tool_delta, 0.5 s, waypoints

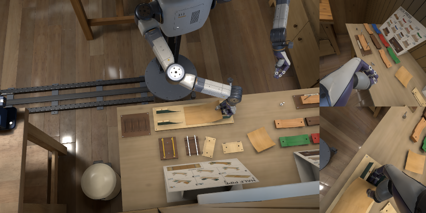R 364 1463 529, -59 81 -9, 81 59 1, 22, tips 15 28 124, 24 65 125, 6 65 125, -10 40 65, -22 39 59. L 662 1327 680, -36 62 -70, -91 -39 12, 0, tips 15 -43 124, 24 -51 126, 6 -51 125, -10 -41 61, -21 -40 55. Base. Camera 1528, 1 94 35, 100 -1 0

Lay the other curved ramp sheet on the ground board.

R501500490500500500501t500500500i500500500m500500500r500501501l500500500 L500500500500500500501t500497499i500502499m500501500r500500500l500500500 B500499500
